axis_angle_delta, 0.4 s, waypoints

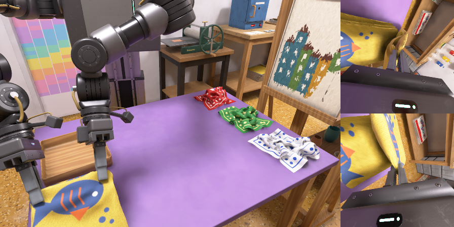R 703 -157 960, 58 29 -77, 77 14 63, 7. L 665 -33 962, 66 3 -75, 70 35 62, 7. Base. Camera 1032 65 1335, -84 14 -52, 17 99 0

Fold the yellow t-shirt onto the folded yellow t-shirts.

right position: -2.7 -0.9 -2.7; rotation: -0.44 0.87 0.24 1.2; gripper: 0.6
left position: -2.7 -0.7 -2.7; rotation: -0.44 0.89 -0.12 1.3; gripper: 0.6
base: 0.0 0.0 0.0
